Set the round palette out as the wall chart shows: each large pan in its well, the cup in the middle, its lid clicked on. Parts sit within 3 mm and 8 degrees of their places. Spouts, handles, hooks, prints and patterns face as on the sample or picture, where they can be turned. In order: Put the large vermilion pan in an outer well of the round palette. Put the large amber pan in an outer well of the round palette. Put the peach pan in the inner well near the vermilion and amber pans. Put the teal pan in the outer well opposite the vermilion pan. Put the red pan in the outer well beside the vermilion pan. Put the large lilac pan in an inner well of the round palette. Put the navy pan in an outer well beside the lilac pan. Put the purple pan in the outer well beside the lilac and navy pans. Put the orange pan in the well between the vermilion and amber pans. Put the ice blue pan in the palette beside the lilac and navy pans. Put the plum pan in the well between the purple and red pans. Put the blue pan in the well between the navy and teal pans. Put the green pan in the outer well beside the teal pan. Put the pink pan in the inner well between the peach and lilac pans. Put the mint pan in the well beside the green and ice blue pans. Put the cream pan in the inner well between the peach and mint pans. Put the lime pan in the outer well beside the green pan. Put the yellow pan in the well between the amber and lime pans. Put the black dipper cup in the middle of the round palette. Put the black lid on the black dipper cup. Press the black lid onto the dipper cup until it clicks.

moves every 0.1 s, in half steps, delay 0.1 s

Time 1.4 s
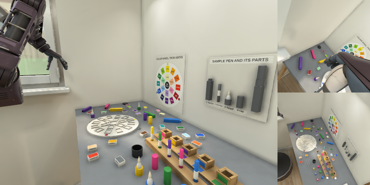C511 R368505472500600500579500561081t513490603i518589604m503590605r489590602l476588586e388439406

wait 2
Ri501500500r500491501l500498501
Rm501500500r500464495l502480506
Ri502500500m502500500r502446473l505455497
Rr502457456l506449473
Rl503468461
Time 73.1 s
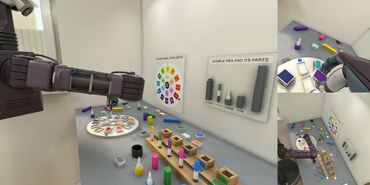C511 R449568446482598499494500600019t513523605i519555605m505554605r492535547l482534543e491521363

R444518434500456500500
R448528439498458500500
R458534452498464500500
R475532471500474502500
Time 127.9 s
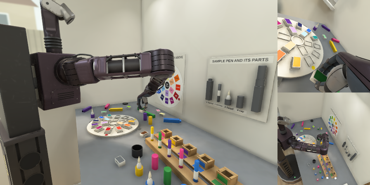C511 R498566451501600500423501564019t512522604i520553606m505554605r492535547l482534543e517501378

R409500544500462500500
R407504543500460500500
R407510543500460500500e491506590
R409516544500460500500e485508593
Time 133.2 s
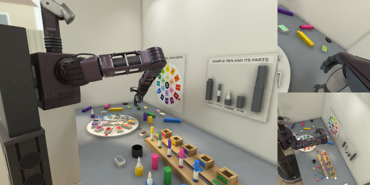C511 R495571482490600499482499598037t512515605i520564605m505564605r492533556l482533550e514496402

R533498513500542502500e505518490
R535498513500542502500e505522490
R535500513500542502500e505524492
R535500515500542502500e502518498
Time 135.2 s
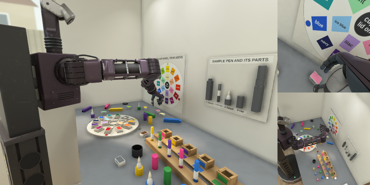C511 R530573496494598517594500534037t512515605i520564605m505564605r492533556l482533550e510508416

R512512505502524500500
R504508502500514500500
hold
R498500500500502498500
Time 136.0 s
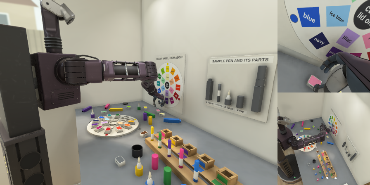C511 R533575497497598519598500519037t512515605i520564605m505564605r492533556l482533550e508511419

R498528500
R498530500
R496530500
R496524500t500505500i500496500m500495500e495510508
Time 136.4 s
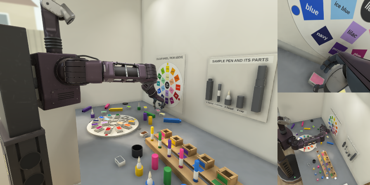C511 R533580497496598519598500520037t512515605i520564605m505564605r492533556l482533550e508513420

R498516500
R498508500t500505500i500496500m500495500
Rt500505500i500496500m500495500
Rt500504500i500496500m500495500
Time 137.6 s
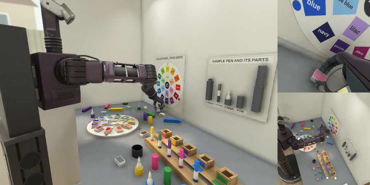C511 R532581496496598519598500521020t513523604i520556605m506555606r492534554l482533549e508513419

R465462469500462500500r500500498
R463472468498458500500r500500498l501500498
R463478468498458500500r500500498l501501498
R461482468500458500500e515474451
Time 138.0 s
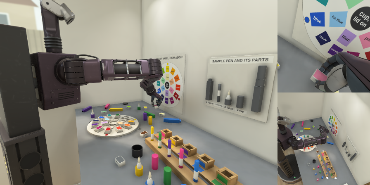C511 R525572490492598517589499546019t513523605i519556605m505555606r492533551l482533546e514506406

R461486466500458500500r500500498l500500498e513476451
R459488464500458502500
R459490464500458502500
R461490466500458500500i500493498r500501498l500501499
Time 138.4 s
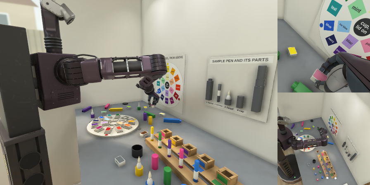C511 R519570484488598514575499567019t513523605i519556605m505555606r492533549l482534544e516503399

R461494466500458500500
R459494466498458500500
R459496466498458502500
R459496466500458502500
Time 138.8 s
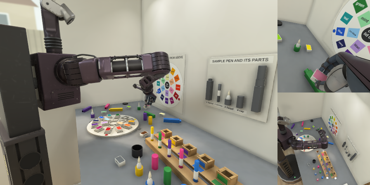C511 R511569477485598510553499585019t513523605i520555605m505555606r492534548l482535543e517502390

R461498466500458500500r499501499l500501499e501486470
R459500464500458500500e501490472
R459500466500458500500e501498472
R459500466500460500500e501504472
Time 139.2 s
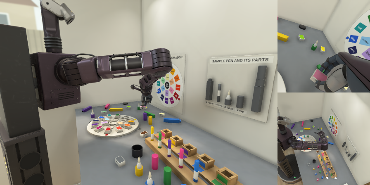C511 R502568469482598505523499597019t513523605i520555605m505555606r491535547l482536543e517499383

R459500466498458500500e500500476
R459498466498458500500e500496480
R459500466500458500500e500500480
R459500466500458500500
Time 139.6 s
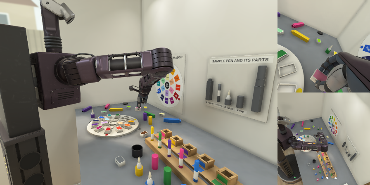C511 R495568462481598499495500600019t513523605i520555605m505555606r491535547l482536543e517499379

R457500466500456500500
R457500466498456500500
R459500466498458500500
R459498466500458500500
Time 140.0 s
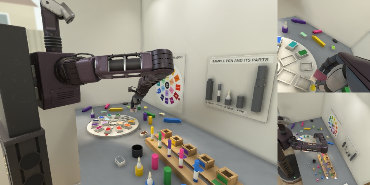C511 R488569456482598495471500596019t513523605i520555605m505555606r491535547l482536543e517501377

R459500466500458500500
R459500466500458500500
R459500466500458500500
R459498466500458500500t499515495r500501500
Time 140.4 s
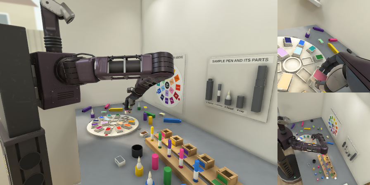C511 R480569449485598490445500583019t513523605i520555605m505555606r491535547l482536543e517504375

R457500466500458500500
R459500466498458500500e501498510
R459502466498458500500e500496518
R459504468500458500500
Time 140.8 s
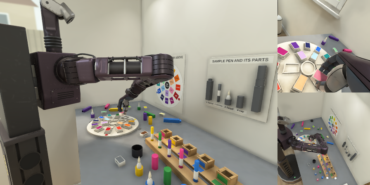C511 R473569442488598486423500564019t512523604i520555605m505555606r491536547l482536543e518505376

R457508466500458500500t502515496m500491496
R459512466500458500500
R461514468498460500500
R465520471498460500500
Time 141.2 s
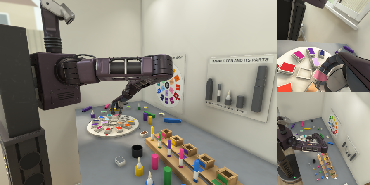C511 R464571434494598483407500537019t512523604i520555605m505554605r491536547l482536543e518506382

R466524473498460500500
R474526479500466500500
R483522488500476500500
R492516495500486500500
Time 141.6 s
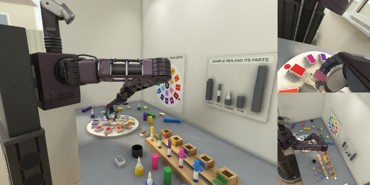C511 R459575429498598481401500512019t512523604i520555605m505554605r491536547l482536543e518509388

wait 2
R498498500500500500500
hold
R498500502
R498506502500498500500
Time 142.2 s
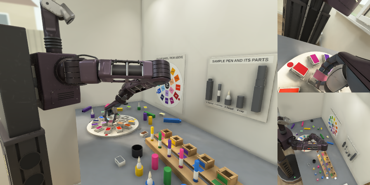C511 R458577429499598481400500508019t512523604i520555605m505554605r491536547l482536543e518510388

R498512502e499504506
R498516500e499502506
R498514500
R498512500
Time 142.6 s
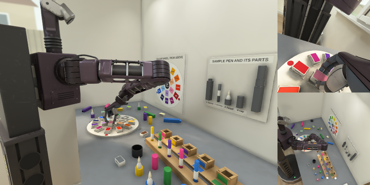C511 R458579429499598481400500507019t512523604i520555605m505554605r491536547l482536543e517510390

R498510502
R498508502
R498506500t501512497i499495499m500494498
R498504500t500504499i500498499m500498499
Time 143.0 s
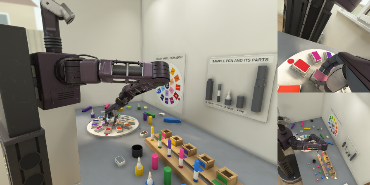C511 R458581429499598481400500507019t512523604i520555605m505554605r491536547l482536543e517511390

Rt500499500i500501500m500501500
R500502500t500497500i500503500m500503500
Rt500496500i500506500m500506500
Rt500493499i500507500m500510500r500500503l500499503
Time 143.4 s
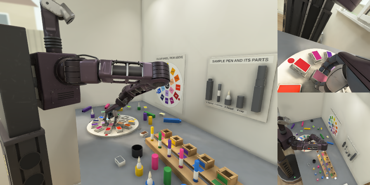C511 R458581429499598481400500507023t512520605i520556605m506555605r491536547l482536543e517511390

R498500500500498500500t500495500m500511501r500499503l501498504
Rm500504500r500498506l501497504
Rr500500503l500499504
R496492502r500500503
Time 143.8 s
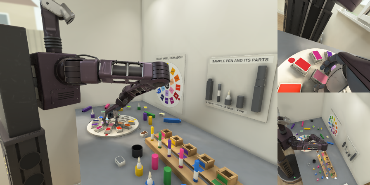C511 R458581429499598481400500506037t512514604i520563605m506565605r491534552l482533547e517512390

R496476504m500499500r500500502l500500502
R490462519500506500500t500501500
R482456544502516500500r500500502
R472462564504528500500r500500501l501500501
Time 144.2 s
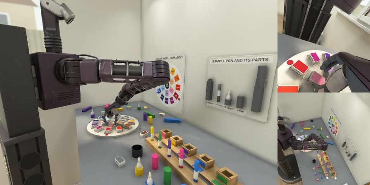C511 R457576431498598481400500509036t512515605i520563605m506564605r492534554l482533549e517509392

R471474570506536499500e495478534
R469484569506542499500e492482537
R471492570506542499500e492478539
R469496569506542499500e488480547
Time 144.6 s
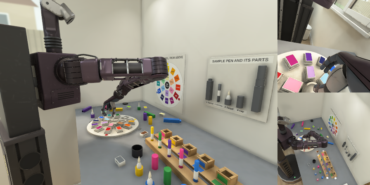C511 R452572445495599486406500533036t512515605i520563605m506564605r492534555l482533550e516505400

R471500570506542497500e485474551
R469500569506544497500e481474554
R469500569507544495500e479478556
R467500569507542495500e477494556
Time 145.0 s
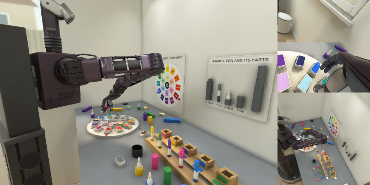C511 R447572459494599491419500558036t512515605i520563605m506564605r492534555l482533550e512500411

R467498569506542497500
R469500569504544496500
R471498572505544494500
R469500571505544494500
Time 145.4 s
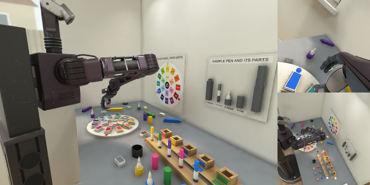C511 R441572473495600495438500579036t512515605i520563605m506564605r492534555l482533550e507505421

R467500571505544494500
R467504569505544494500
R472510566505542494500
R477518552503536494500
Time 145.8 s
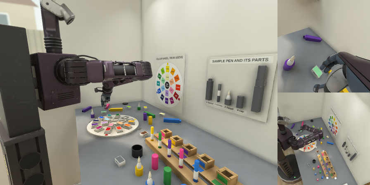C511 R435572487498600499464500593036t512515605i520563605m506564605r492534555l482533550e500512432

R485520533502526496500
R491516515502516496500
R495508506
hold
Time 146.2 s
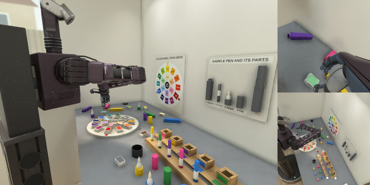C511 R433575493500600501479499598036t512515605i520563605m506564605r492534555l482533550e495517437

hold
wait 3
R500502498498500500500
hold
hold
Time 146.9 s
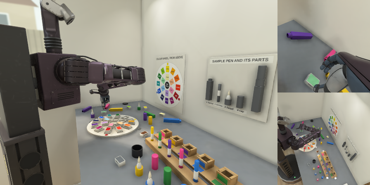C511 R433576493500600500479500598036t512515605i520563605m506564605r492534555l482533550e495517437

hold
R498510500e500502500
R498520500e498510500
R498528498e498520498
R498530500e498522498
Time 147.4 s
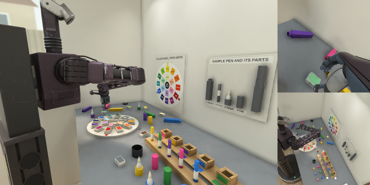C511 R433578493500600500479500598036t512515605i520563605m506564605r492534555l482533550e495518437

R498530500e498520498
R498524500t500505500i500496500m500495500e498516498
R498516500502502500500e498514498
R498510500t500505500i500496500m500495500e500508498
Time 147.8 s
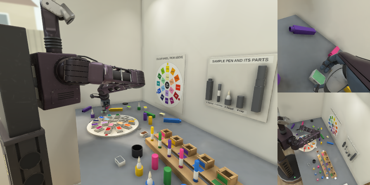C511 R433583493500600500479500598034t512516605i520562605m506563605r492534555l482533550e494521436

R498504500t500505500i500496500m500495500
Rt500504500i500496500m500495500
Rt500505500i500496500m500495500
Rt500499500i500496500m499500500
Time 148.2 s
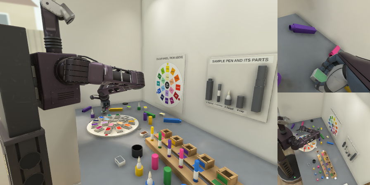C511 R433585493500600501480499598023t512522605i520557605m506556605r492534555l482533550e494522436

Rt500503499i499500500m500499499
R498492498t501510497i499498499m500496498r500500499l500500499
R500478498t502516496i499496499m500493498r500500498l500500498
R507462491500494500500t501516495i499494498
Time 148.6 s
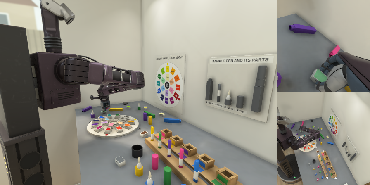C511 R433584492500600501480500598020t513523604i520556605m506556605r492534554l482533549e494521436

R516450477500484500500t501514496i499493498m499492497r500500498l501500498
R524452464500472500500r500500498l501500498
R528462458500464500500r500500498
R530474459498458500500r500500498l500500498
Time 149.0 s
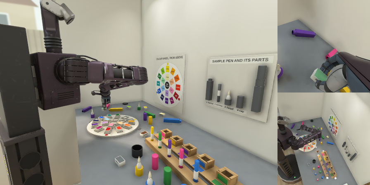C511 R436576489500600501471499596019t513524604i519556605m505556605r492534552l483533547e499515432

R530480459498458500500
R528484458498458500500r500500498l500500498e526442460
R528488456500458500500e520438464
R530490457498458500500e515438465
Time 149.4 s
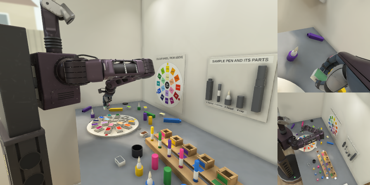C511 R442572480500600500445500584019t513524604i519556605m505555605r492534550l482533545e506505424

R532492455498456500500t500513496r500501498l500501499e511442467
R532496457500458500500e511460467
R530498457500458498500e518488462
R528500456500458498500e524520454
